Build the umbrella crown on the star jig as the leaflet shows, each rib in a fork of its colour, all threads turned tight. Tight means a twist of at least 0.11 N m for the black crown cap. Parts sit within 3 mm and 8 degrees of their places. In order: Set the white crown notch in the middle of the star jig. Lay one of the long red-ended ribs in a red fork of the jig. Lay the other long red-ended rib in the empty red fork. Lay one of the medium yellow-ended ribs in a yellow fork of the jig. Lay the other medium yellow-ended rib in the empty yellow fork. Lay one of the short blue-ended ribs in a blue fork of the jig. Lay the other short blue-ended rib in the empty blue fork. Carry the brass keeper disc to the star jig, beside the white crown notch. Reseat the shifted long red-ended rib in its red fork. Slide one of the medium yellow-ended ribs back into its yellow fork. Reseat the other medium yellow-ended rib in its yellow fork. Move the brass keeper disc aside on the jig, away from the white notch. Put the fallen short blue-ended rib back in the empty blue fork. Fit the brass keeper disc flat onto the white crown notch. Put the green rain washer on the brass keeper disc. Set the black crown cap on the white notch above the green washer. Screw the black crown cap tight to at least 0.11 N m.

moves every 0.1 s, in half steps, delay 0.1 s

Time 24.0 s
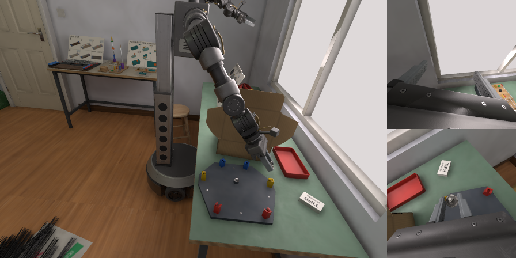C531 R578626392560576476463499407029e507521427 L617514672592534482474521406110e520475737

R399548530501492499500
R416546527500494500500
R444546521501496501500
R472544512
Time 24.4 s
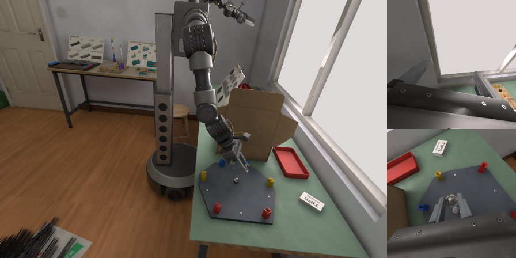C531 R560636397561576479467500406029e506524427 L617514672592534482474521406110e520475737

R490536504
R497524500
R500510500
hold
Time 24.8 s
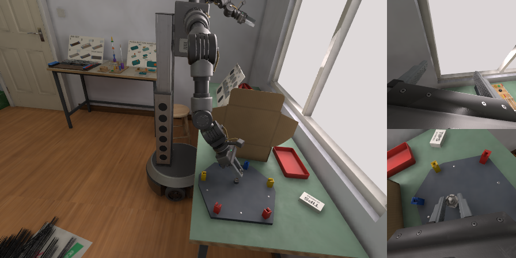C531 R559642398561576479467500405029e509529428 L617514672592534482474521406110e520475737

R500500500 L499500501
hold
hold
R499500501497500500500
R494502503
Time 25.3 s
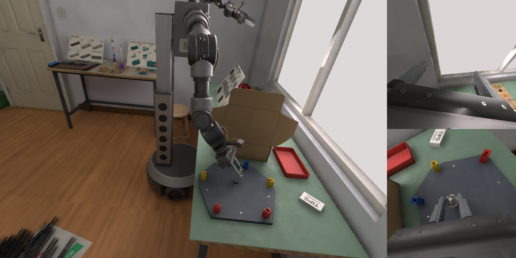C531 R559642398561576479467500405029e509529428 L617514672592534482474521406110e520475737

R494506503
R499508501
R500510500
R500510500
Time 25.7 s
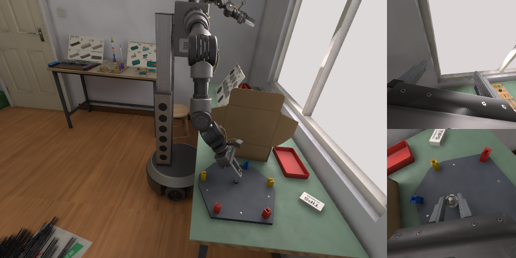C531 R558643398561576478467499405029e510530428 L617514672592534482474521406110e520475737

R500512500
R500512500
R500510500
R500498500
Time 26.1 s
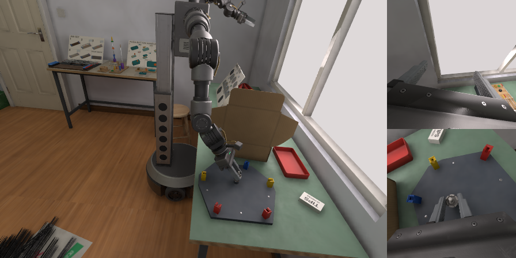C531 R558646398561576478467499405029e511533429 L617514672592534482474521406110e520475737

hold
hold
R500500500
hold
hold
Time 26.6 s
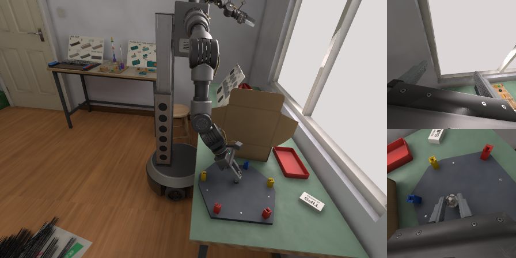C531 R558645398561576478467499405029e510532428 L617514672592534482474521406110e520475737

R500496500
R500492500
R500492497
R500494500
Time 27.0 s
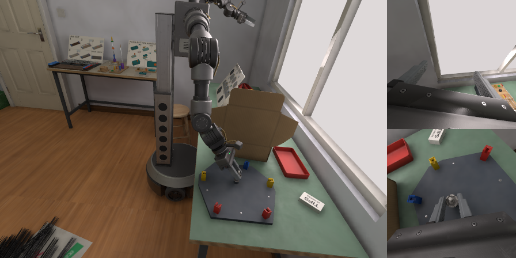C531 R558644398561576478467499406029e510531428 L617514672592534482474521406110e520475737

R500496500
hold
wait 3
R500500503
R500504503
